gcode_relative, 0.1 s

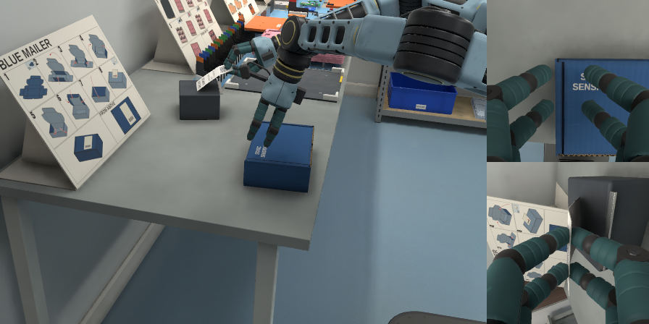R 748 -282 135, 87 27 -40, -38 -12 -91, 0, tips 19 -4 131, 19 7 130, -19 6 130, -19 -5 129. L 592 100 124, 31 1 -95, 5 -100 0, 27, tips 19 21 131, 19 -22 131, -19 -21 131, -19 21 131. Base. Camera 445 1103 592, 16 -87 -47, -98 -20 4

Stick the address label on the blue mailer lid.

T1 G91 G1 X-0.3 Y-0.3 Z0.4
T2 G91 G1 X0.0 Y0.0 Z0.0 A0.0 B0.0 C0.0 S26.6
